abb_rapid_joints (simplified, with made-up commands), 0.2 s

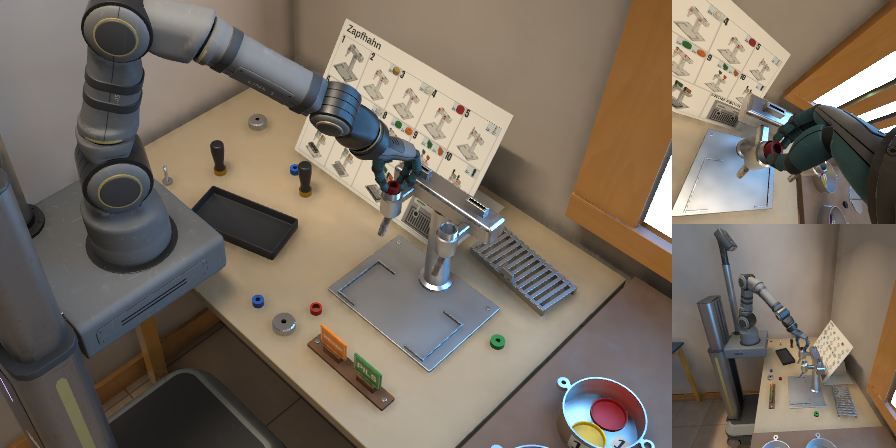R joints 24 5 -20 119 29 23 -39, 403 -264 263, 0 0 -100, 89 -46 0, 16, tips 13 23 104, 20 51 105, 6 51 105. Torso joints 577. Base. Camera -339 -879 1198, 48 48 -73, 72 -70 1
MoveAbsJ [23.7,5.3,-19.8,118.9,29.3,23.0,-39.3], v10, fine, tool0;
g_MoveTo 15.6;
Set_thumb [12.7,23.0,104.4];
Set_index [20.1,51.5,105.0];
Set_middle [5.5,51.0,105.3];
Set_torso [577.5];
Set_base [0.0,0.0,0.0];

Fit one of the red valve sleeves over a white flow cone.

g_MoveTo 15.0;
Set_index [20.1,52.5,105.0];
Set_middle [5.5,51.5,104.8];
